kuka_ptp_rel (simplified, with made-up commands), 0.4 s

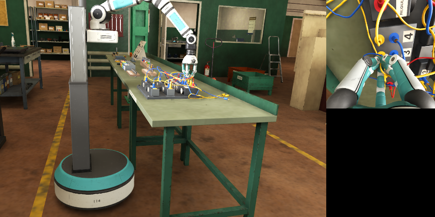R joints 24 61 77 0 42 -143, 633 -261 973, 0 0 -100, -49 87 0, 3, tips 0 -10 148, 9 -4 145, 5 7 147, -5 7 147, -10 -4 145. Torso joints 893. Base. Camera -41 -2034 1259, 26 93 -26, 96 -26 4

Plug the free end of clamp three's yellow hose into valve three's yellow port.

PTP_REL {A1 -0.04, A2 1.65, A3 -1.13, A4 -0.02, A5 -0.47, A6 0.05}
GRIP(0.0)
SET_thumb({thumb_x 0.0, thumb_y -5.5, thumb_z 0.0})
SET_middle({middle_x 1.8, middle_y 4.2, middle_z 1.5})
SET_ring({ring_x -5.8, ring_y 4.9, ring_z 4.4})
